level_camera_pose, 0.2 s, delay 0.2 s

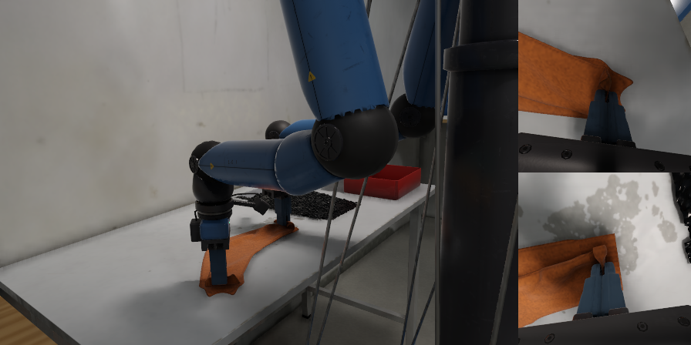R 46 357 1007, 0 100 0, 81 0 59, 3. L -94 358 707, -1 100 0, 5 0 -100, 3. Base. Camera 384, -1 22 98, 100 5 0
R512589502500600500581500559003 L477590427499600500505500400003 B500500500

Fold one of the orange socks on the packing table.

R515589504500600500581500559049 L477589423499600500505500400057
